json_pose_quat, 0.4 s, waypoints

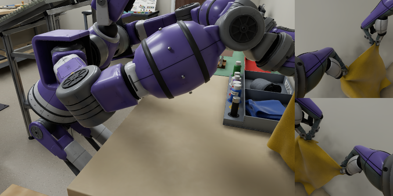R 724 -320 248, 44 0 -90, 89 17 43, 0, tips 14 39 125, 21 51 126, 7 50 126, -10 43 56. L 723 -157 249, 46 -15 -88, -83 28 -48, 0, tips 15 -41 123, 18 -50 125, 2 -50 124, -10 -43 56. Base. Camera 544 -778 455, -30 84 -45, 94 33 0
{"right": {"position": [0.724, -0.320, 0.248], "rotation": [0.172, 0.626, 0.747, 0.145], "gripper": 0.000, "thumb": [0.014, 0.039, 0.125], "index": [0.021, 0.051, 0.126], "middle": [0.007, 0.050, 0.126], "ring": [-0.010, 0.043, 0.056]}, "left": {"position": [0.723, -0.157, 0.249], "rotation": [0.147, -0.564, 0.788, -0.202], "gripper": 0.000, "thumb": [0.015, -0.041, 0.123], "index": [0.018, -0.050, 0.125], "middle": [0.002, -0.050, 0.124], "ring": [-0.010, -0.043, 0.056]}, "base": [0.000, 0.000, 0.000]}

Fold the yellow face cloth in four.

{"right": {"position": [0.679, -0.320, 0.223], "rotation": [0.159, 0.632, 0.748, 0.127], "thumb": [0.019, 0.072, 0.110], "index": [0.019, 0.034, 0.118], "middle": [0.005, 0.035, 0.118], "ring": [-0.010, 0.043, 0.055]}, "left": {"position": [0.679, -0.156, 0.224], "rotation": [0.128, -0.563, 0.797, -0.176], "thumb": [0.018, -0.066, 0.111], "index": [0.019, -0.036, 0.119], "middle": [0.005, -0.039, 0.118], "ring": [-0.010, -0.042, 0.056]}}
